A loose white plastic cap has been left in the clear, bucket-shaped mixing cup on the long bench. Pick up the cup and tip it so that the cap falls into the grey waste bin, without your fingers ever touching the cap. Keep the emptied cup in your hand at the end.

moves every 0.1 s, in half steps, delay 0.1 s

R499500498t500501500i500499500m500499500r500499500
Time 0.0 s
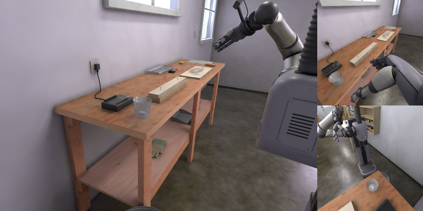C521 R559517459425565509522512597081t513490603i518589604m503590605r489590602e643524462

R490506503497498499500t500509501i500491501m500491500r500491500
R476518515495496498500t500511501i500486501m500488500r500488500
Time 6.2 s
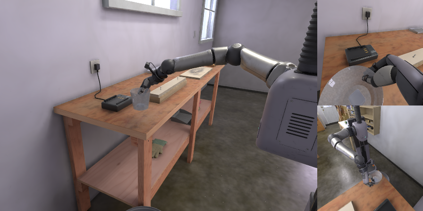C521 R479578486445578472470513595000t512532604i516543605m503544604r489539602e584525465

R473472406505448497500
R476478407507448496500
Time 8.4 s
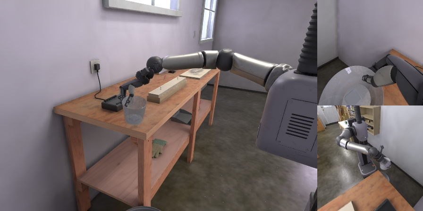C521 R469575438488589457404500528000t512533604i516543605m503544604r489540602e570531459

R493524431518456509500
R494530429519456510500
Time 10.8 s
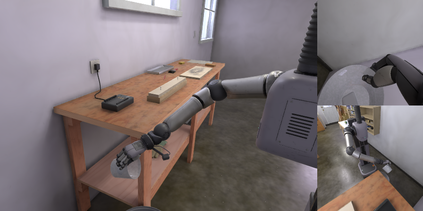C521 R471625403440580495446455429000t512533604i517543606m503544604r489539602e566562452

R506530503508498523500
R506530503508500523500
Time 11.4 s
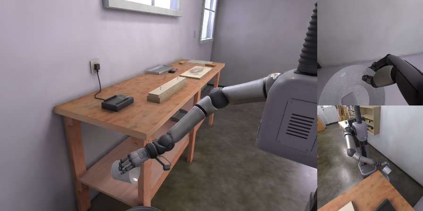C521 R472632405425566499457450425000t512532604i518542605m503544604r489539602e568571449

R507524505508500528500
R509522504509500529500
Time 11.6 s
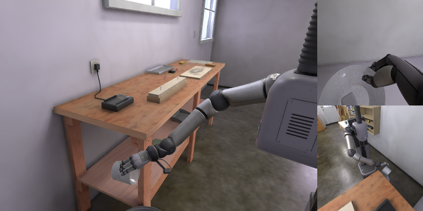C521 R472634406420560500461448424000t512532604i518542605m503544604r489539602e569573448

R509520504509500529500
R511520503510500531500
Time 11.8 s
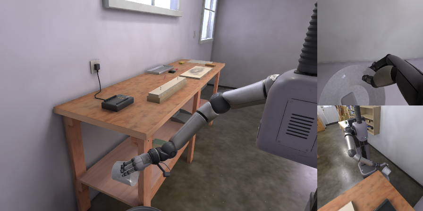C521 R473635406416554501465447423000t512532604i518542605m503544604r489539602e569576446

R511518503511500535500
R513514500514500540500
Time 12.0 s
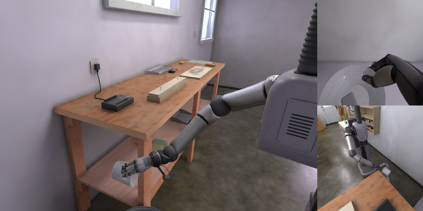C521 R473637407412547503469446421000t512532604i518542605m503544604r489539602e570578445

R515512499514502544500
R516506496514502549500
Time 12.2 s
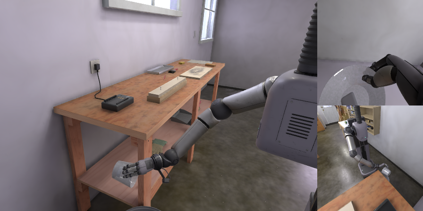C521 R474638407407537504475446419000t512532604i518542605m503544604r489539602e570582442

R518504495514500549500
R517502493515500546500
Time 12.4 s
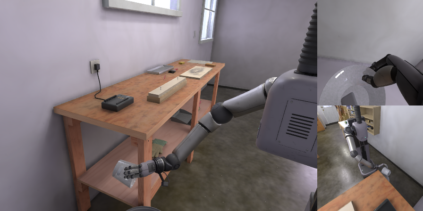C521 R475638407404527505480447418000t512532604i518542605m503544604r489539602e570583440

R515502494514500544500
R513502495513500538500
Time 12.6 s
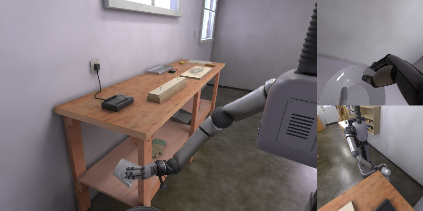C521 R477638406401511506489448415000t512532604i518542605m503544604r489539602e570588434

R511502494510500531500
R509502495507500521500
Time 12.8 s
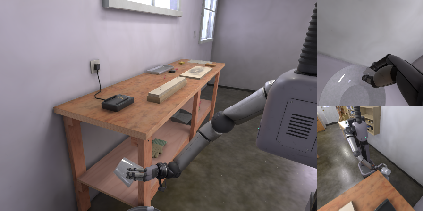C521 R477638406400500506494451413000t512532604i518542605m503544604r489539602e569591429

hold
hold
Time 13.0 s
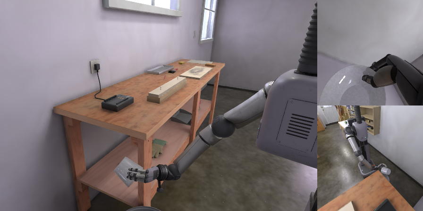C521 R478638406400494506497452412000t512532604i518542605m503544604r489539602e569592425

hold
Rt501512496m500497498r500499500
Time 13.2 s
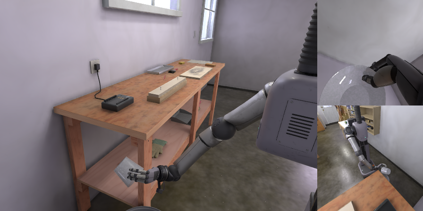C521 R478638406400493506498452412000t512532604i518542605m503544604r489539602e569592425

hold
hold
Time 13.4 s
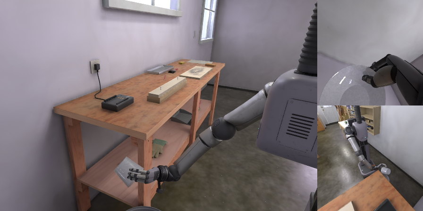C521 R478638406400493506498452412000t512532604i518542605m503543604r489539602e569592425

hold
R500500500
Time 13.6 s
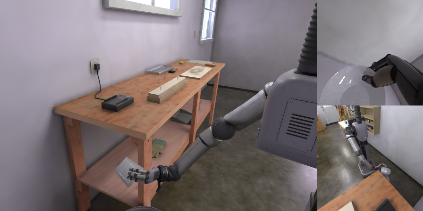C521 R478638406400493506498452412000t512532604i518542605m503543604r489539602e569592425

hold
R500500500
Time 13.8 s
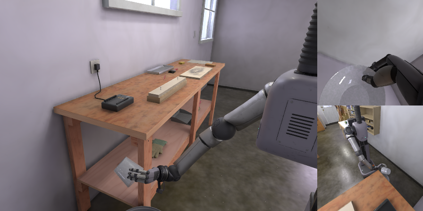C521 R478638406400493506498452412000t512532604i518542605m503543604r489539602e569592425

hold
hold
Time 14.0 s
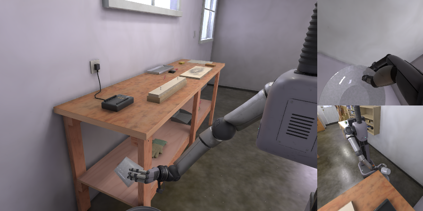C521 R478638406400493506498452412000t512532604i518542605m503543604r489539602e569592424

hold
R497498499498504496500
R495496498497506490500
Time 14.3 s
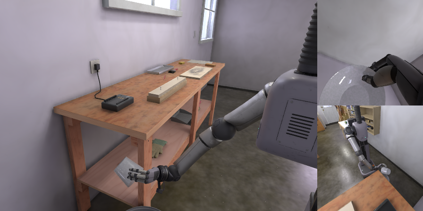C521 R478638406400493506498452412000t512532604i518542605m503543604r489539602e569592424

R491492496494512480500m501498500e518486556
R488490495490516472500e526484566
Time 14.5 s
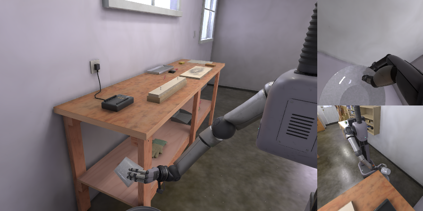C521 R478638406400498509493451413000t512532604i518542605m503543604r489539602e570591428

R484484495487520466500
R483484493485522463500
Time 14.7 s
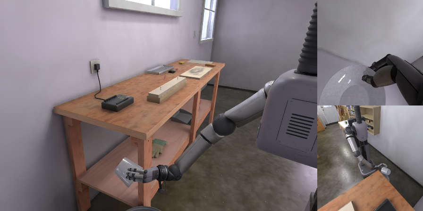C521 R477638406401504513486449415000t513532604i518542605m504543605r489539602e571591431

R483484493482522462500
R484486495481524460500
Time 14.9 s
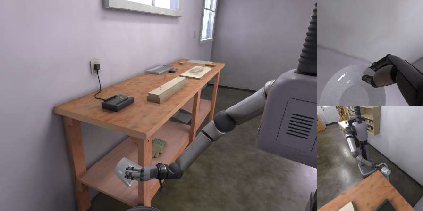C521 R475637406404518521473447419000t513532604i518542605m504543605r489539602e574589437

R485486497479524461500
R485488497478522462500
